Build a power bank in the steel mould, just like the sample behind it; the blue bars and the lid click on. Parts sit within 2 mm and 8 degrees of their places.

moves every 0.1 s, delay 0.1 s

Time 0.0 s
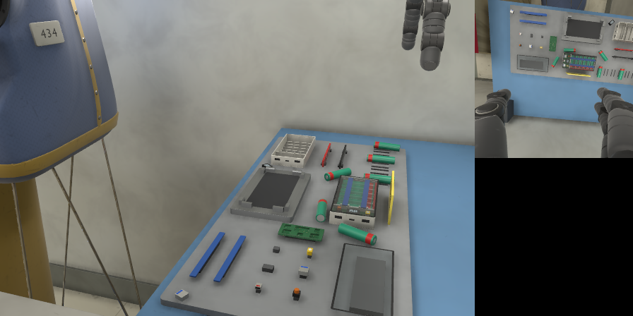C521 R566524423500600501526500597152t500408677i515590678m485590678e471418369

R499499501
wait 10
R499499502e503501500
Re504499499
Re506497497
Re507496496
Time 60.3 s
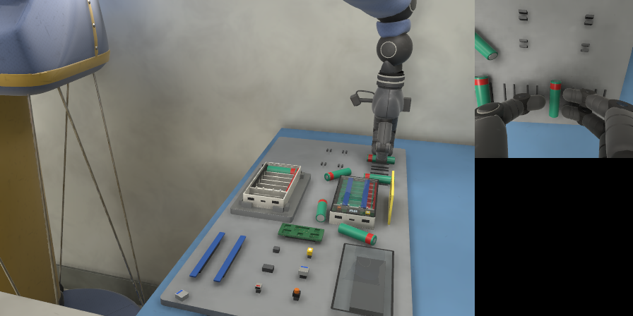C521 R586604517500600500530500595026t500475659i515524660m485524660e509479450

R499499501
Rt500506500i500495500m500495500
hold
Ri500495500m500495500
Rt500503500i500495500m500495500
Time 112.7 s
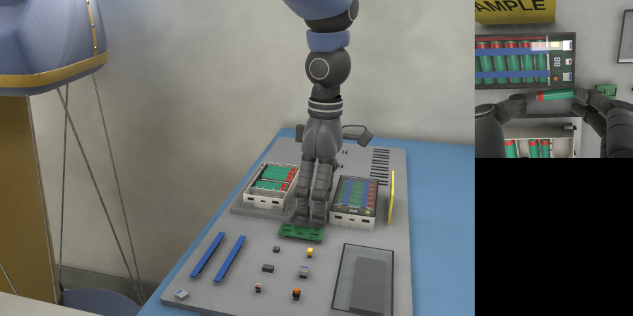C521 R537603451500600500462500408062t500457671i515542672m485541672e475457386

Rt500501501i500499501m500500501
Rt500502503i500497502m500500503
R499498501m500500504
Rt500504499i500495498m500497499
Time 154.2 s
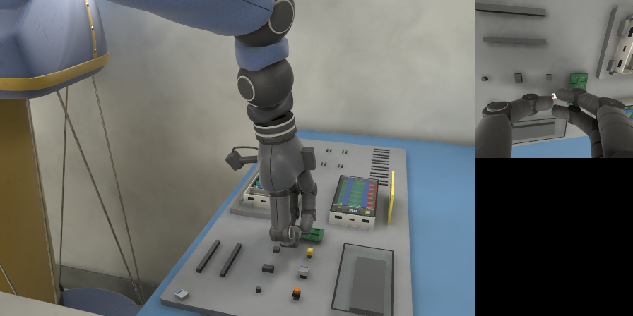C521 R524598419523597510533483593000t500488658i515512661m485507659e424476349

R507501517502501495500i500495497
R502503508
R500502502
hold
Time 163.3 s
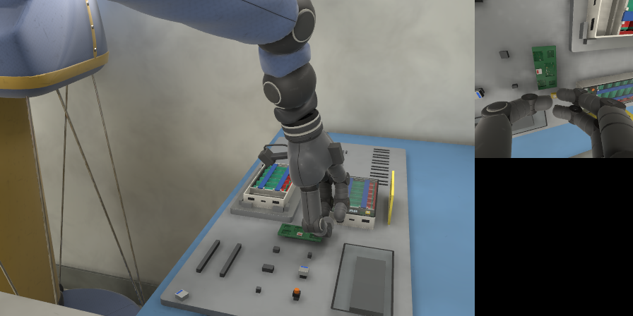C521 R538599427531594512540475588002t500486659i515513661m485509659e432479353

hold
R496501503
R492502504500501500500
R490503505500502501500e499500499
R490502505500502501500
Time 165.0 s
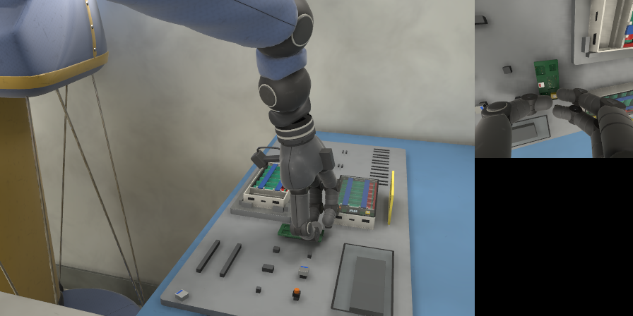C521 R534602428525596510543480588002t500486659i515513661m485509659e435479354

R501499501496500508500
R500499501496500508500
R500499502497500508500
R500499502497500507500t500502499i500496498
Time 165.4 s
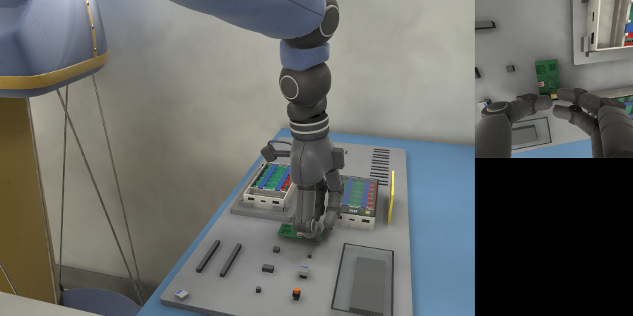C521 R534602428515599506545488589002t500487659i515513661m485509659e444477359

R500499501498500505500t500501500i500499500
R500498501t500499500i500501500m500501500
Rt500498500i500502500m500503500
R499498501t500496500i500504500m500504500
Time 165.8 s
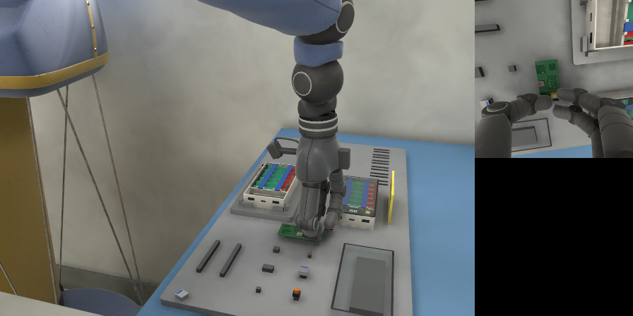C521 R534603428508600504545493589002t500486659i515513661m485509659e449476363

Ri500503500m500505501
Ri500501499m500504501
hold
hold
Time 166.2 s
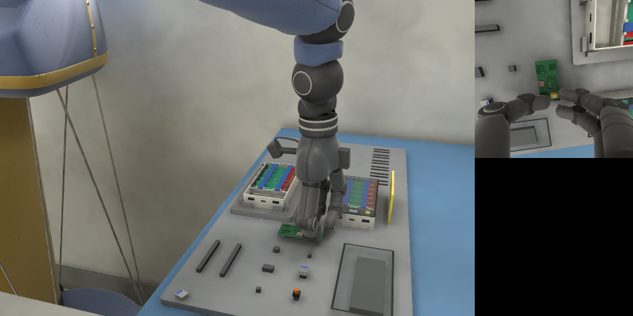C521 R534602428508600503545494589010t500483659i515516660m485515660e450476363

hold
R499498502499497501500
R498499502498494503500m500501500
R499499503498493503500e511496508
R499499503498493503500
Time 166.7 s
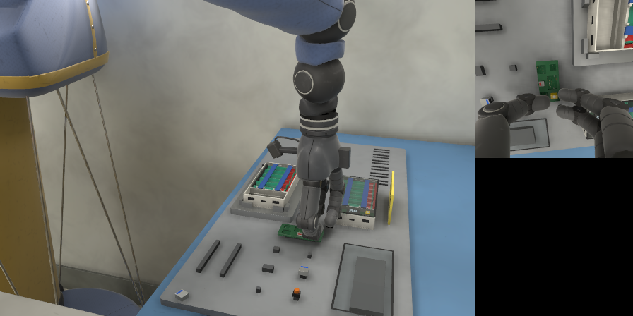C521 R534602428506600502542495591010t500483659i515516660m485515660e451476364

R498498504498492504500
R498498503498493504500
R499498502499496502500
R500499502
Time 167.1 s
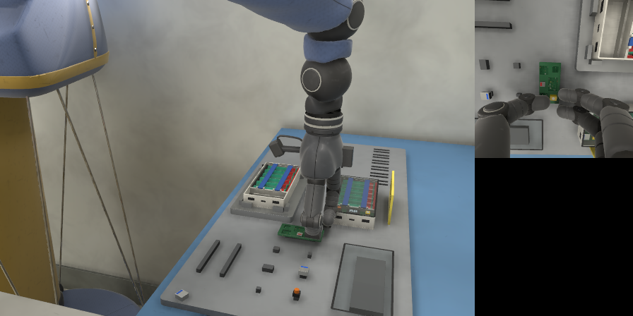C521 R533603429501600500532500595011t500482659i515516660m485516660e456474367

R500499502
R501499502
R501498502
R501498502
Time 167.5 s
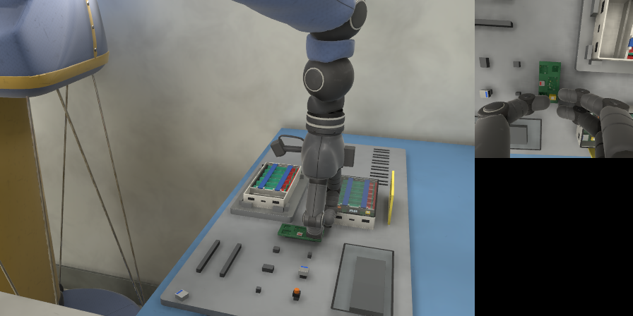C521 R534603429500600500531500595011t500482659i515516660m485516660e456474368

hold
R500499502
hold
R500498501
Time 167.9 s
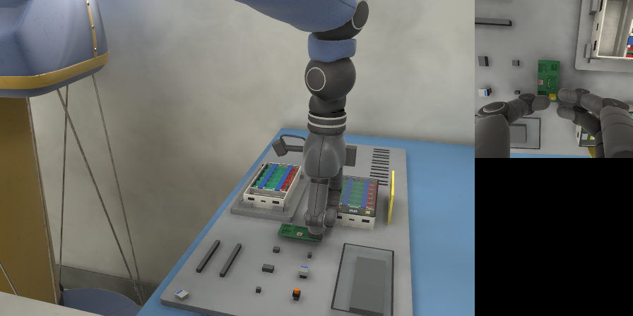C521 R534603430500600500531500595011t500482659i515516660m485516660e457474368

R500497499
R500497498
R500498498
hold
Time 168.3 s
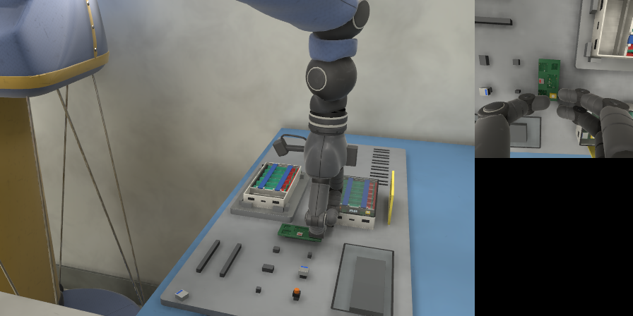C521 R535602429500600500531500595011t500482659i515516660m485516660e457474368

hold
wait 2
R499493501t500499500i500501500m500502500
R499488501
R498486498500505500500
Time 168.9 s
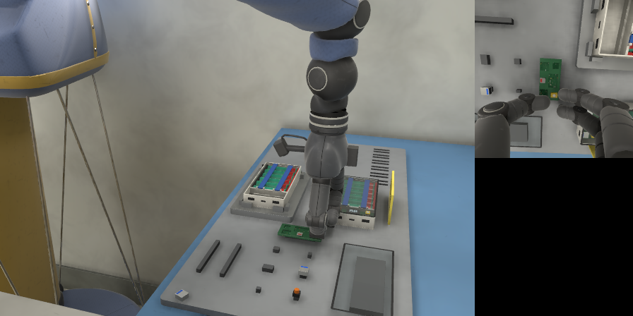C521 R535602429500600500531500595011t500482659i515516660m485516660e456473368

R497487495500511500500i500501500
R495490488500521500500e490498493
R493495483500530500500
R491498478500536500500
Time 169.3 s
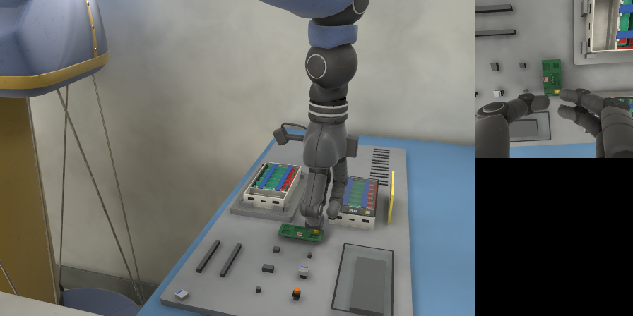C521 R534597426500600500546500589013t500482659i515517660m485518660e453472366

R490499477500539500500
R490499477500540500500
R490499478500540500500e482506489
R490498477500540500500e482504490
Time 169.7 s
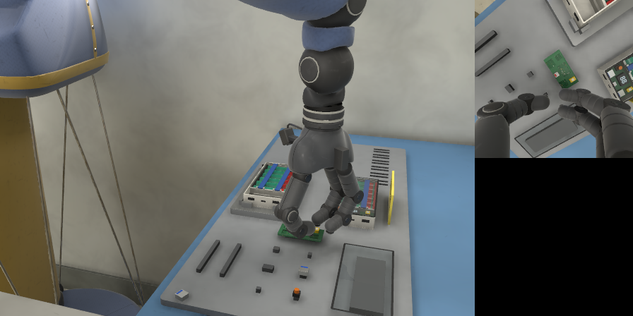C521 R530597416500600500586500551013t500482659i515517660m485518660e445475360

R490497477500540500500
R490498479500538500500
R491500481500533500500e486504492
R494499487500524500500
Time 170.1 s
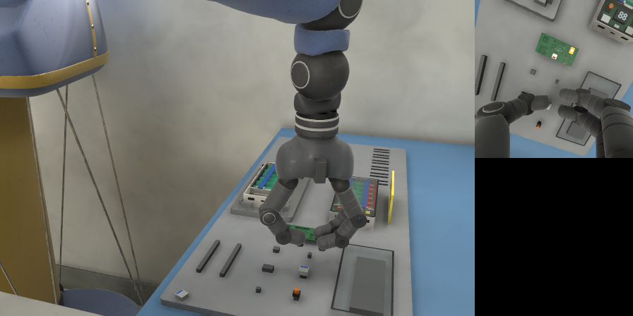C521 R527597407500600500600500502013t500482659i515517660m485518660e437477356

R496498492499515500500
R497498497499507500500
R499498500500502500500
hold
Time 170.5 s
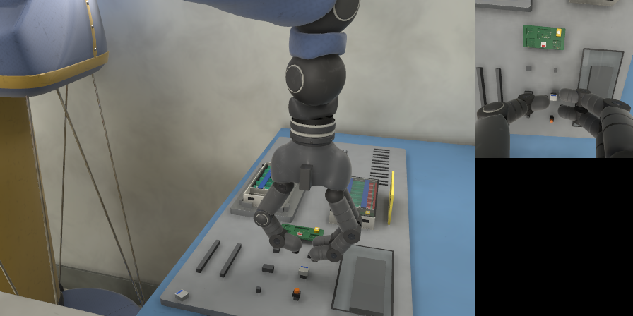C521 R524597402500600500596500470013t500482659i515517660m485518660e434477354

hold
hold
R499501502
R499505502
R499510502
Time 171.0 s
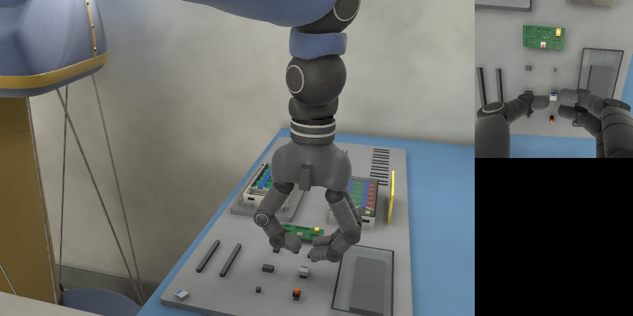C521 R524597402500600500596500470013t500482659i515517660m485518660e434477354

R499512501
R499511501
R499507501
R499502501
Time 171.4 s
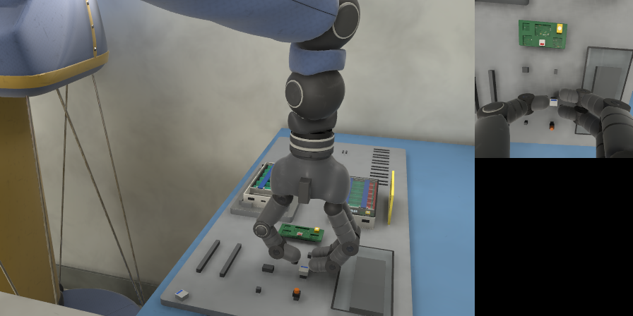C521 R524603402500600500596500471013t500482659i515517660m485518660e435480355

hold
Rt500505500i500496500m500496500
Ri500495500m500495500
Rt500505500i500495500m500495500
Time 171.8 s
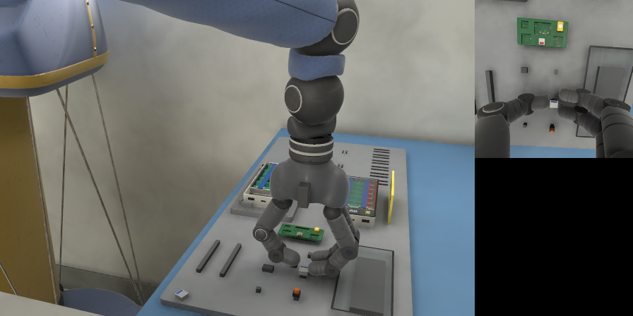C521 R524604402500600500596500471013t500482659i515517660m485518660e435480355

Rt500504500i500495500m500495500
Rt500499500i500495500m500500499
Rt500499499i500495500m500500499
Rt500502498i500500499m500497498
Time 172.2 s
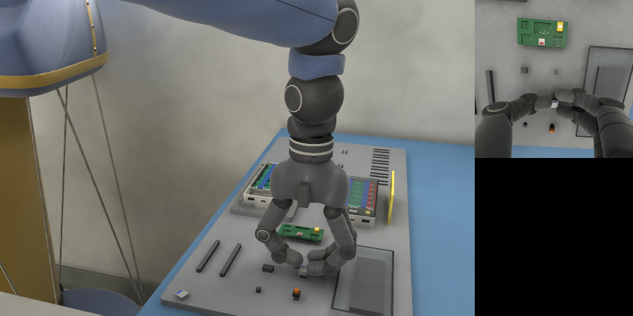C521 R524603402500600500596500471004t500486660i515511660m485515661e435480355

Rt500504497i500499498m500496498
hold
Rt500504498
Rm500495498
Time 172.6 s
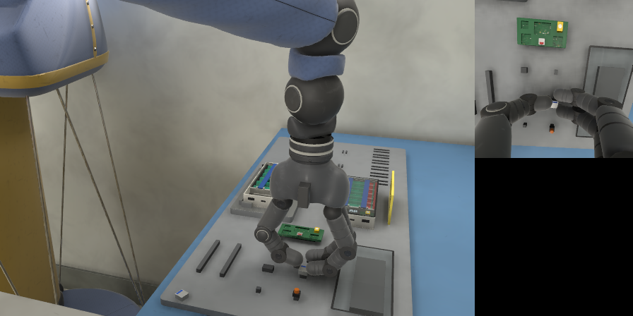C521 R524604402500600500596500471003t500486659i515509659m485515660e435480355

hold
hold
R499494501
R499488501500499500500
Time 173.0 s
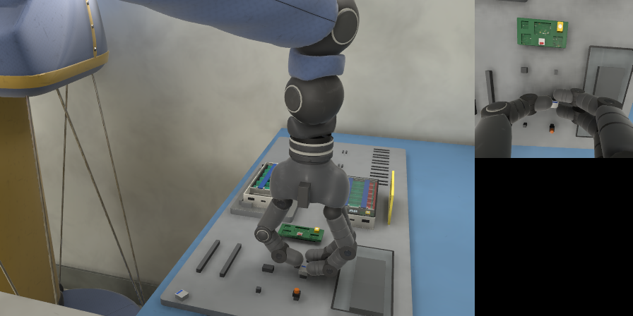C521 R524604402500600500596500471003t500486659i515508659m485515661e435480355

R500482502500494500500
R500481503500488499500
R500486504501478498500
R500493505501469498500e497493499
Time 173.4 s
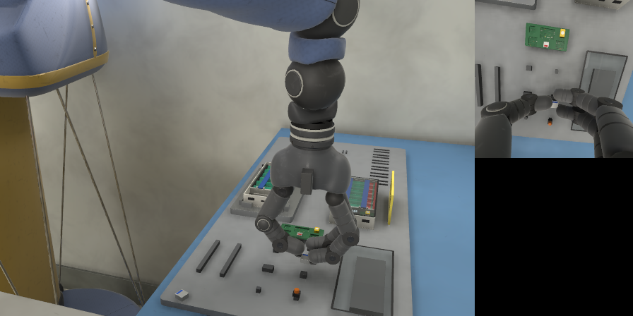C521 R524598402501600500598499479003t500486659i515508659m485515661e434478354

R501497505502463498500e499494500
R502498506502461498500e499497499
R501498505503460498500e499497500
R501498505503460499500
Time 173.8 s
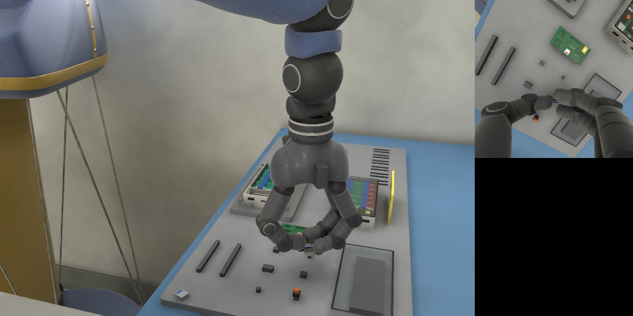C521 R525596404503600504596496529003t500486659i515508659m485515661e433475353

R501498506504459499500
R501499506504460500500
R502499506503460500500e514495508
R502498506503460501500
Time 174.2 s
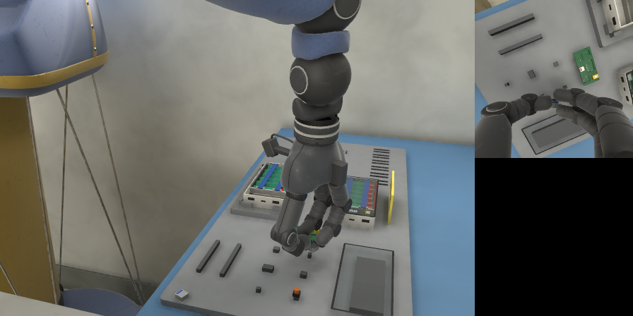C521 R526596406500599510569492572003t500486659i515508659m485515661e434474354

R502497506503460502500
R502497506503460502500
R502499507503460502500e527490516
R502499507502460502500
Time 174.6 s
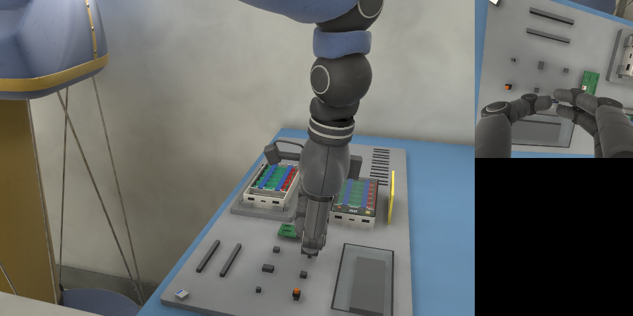C521 R527596408491599513510488599003t500486659i515508659m485515661e442471358

R502499507501459503500
R501500507501459504500
R502498507500459503500t500503499m500494497
R502498507500460503500e529487524
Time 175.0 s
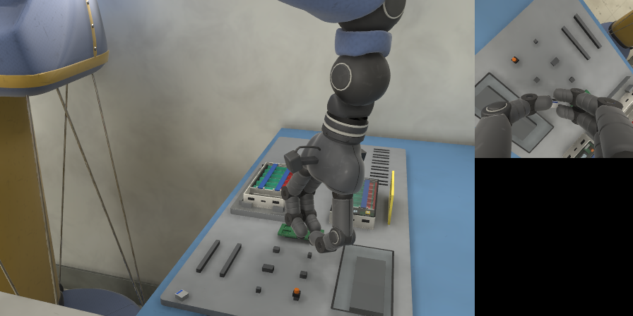C521 R528596411480598508453484587003t500486659i515508659m485515661e454466366

R502497508499460504500
R501498507499462504500
R501499506499468503500
R500502505499476502500
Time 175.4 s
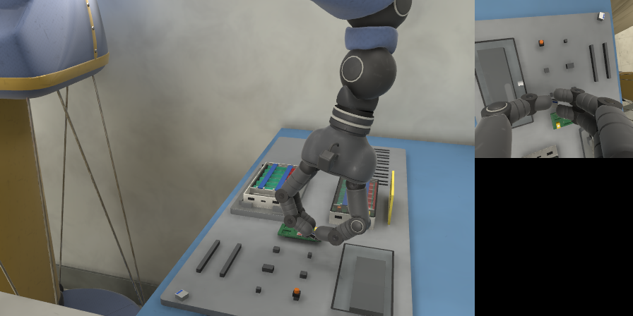C521 R529596413475597494414481547003t500486659i515508659m485515661e464460376

R500504503499486501500
R499506502499494500500
R499504501499498500500
hold
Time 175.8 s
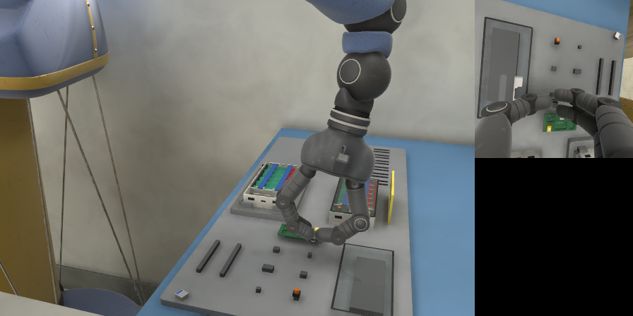C521 R529598414475596488406479526003t500486659i515508659m485515661e468460380

hold
hold
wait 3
R500499505500499500500
R502500510
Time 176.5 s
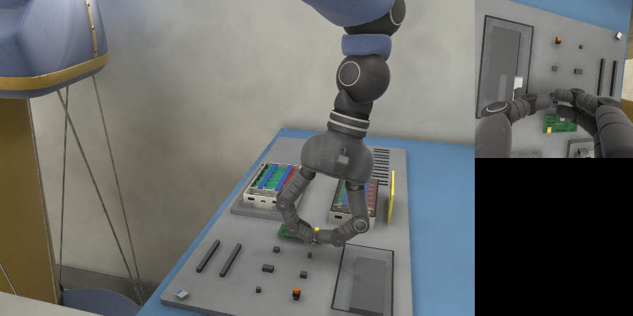C521 R529599414475596487406479525003t500486659i515508659m485515661e469460380

R503502517501498500500e510503509
R504503521501498500500e512504511
R503502519501498500500e510503510
R502501512e506503506
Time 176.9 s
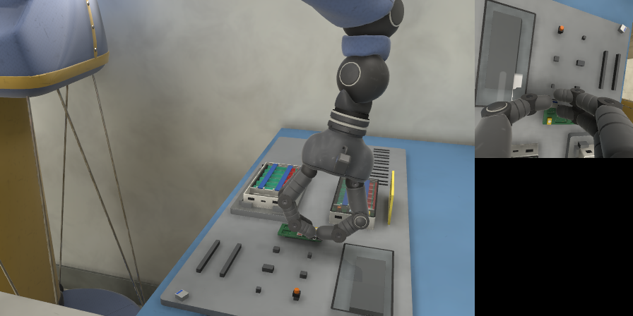C521 R530600420475596487405479523003t500486659i515508659m485515661e472460383

R500500506e503505502
R500500503e502505501
R499502501
hold
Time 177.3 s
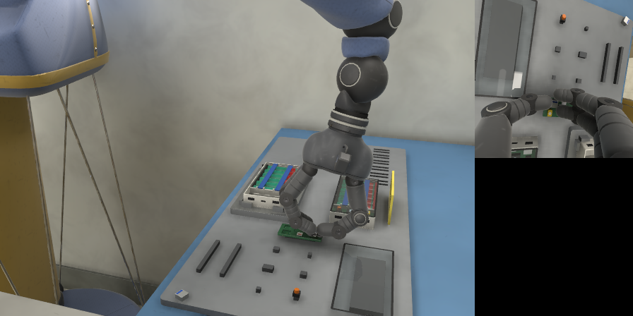C521 R531601423475596488405478522003t500486659i515508659m485515661e474461385

R501499502
hold
R501499502
R501498502500500499500
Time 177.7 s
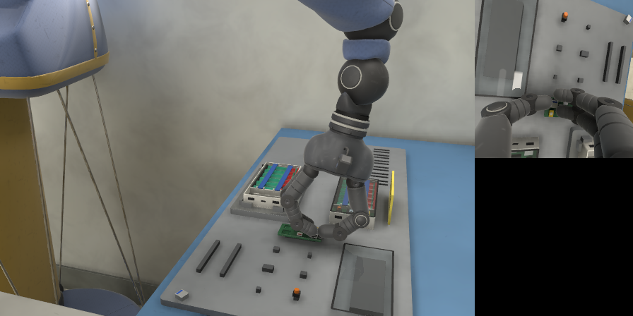C521 R531602423475596488405478522003t500486659i515508659m485515661e474462385

R500499501501500497500
R498499500502500495500
R498499500503500493500
R498498501504500493500
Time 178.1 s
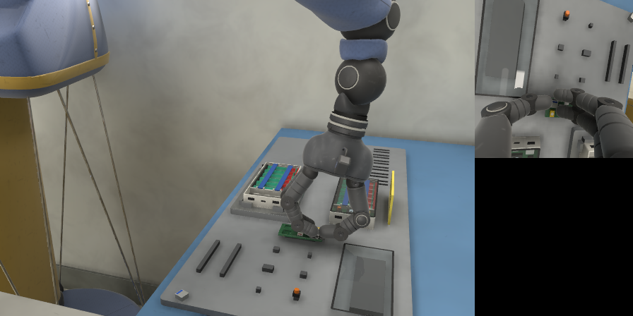C521 R532602423479597489404482521003t500486659i515508659m485515661e472462383

R498499501504500493500
R498499501503500494500
R499499501503500494500
R499499501503500494500t500502499m500495498
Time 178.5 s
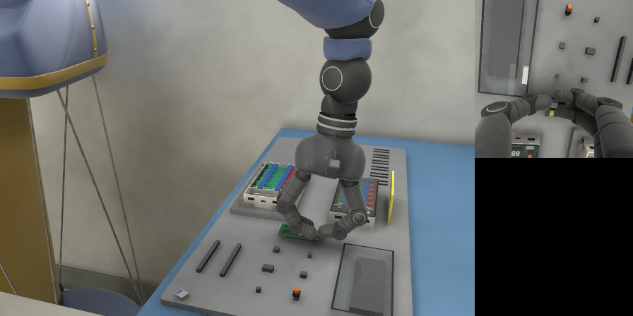C521 R531602423488599494403490521003t500486659i515508659m485515661e465462376

R498499500502500496500t500501499m500498499
Rt500499500i500501500m500501500
Rt500498500i500503500m500503500
Rt500496500i500504500m500504500
